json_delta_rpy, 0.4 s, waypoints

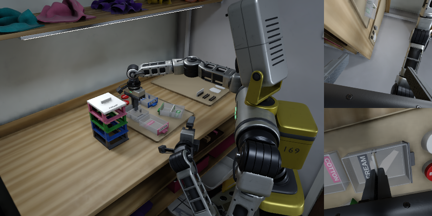R 601 -272 56, 0 0 -100, 91 -41 0, 3. L 265 -27 146, 0 -99 -17, 0 -17 99, 110. Base. Camera 176 742 738, 22 -82 -53, -96 -27 1

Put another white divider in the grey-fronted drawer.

{"right": {"position": {"x": 0.0, "y": 0.0, "z": -7.4}, "grip": 0.00}}
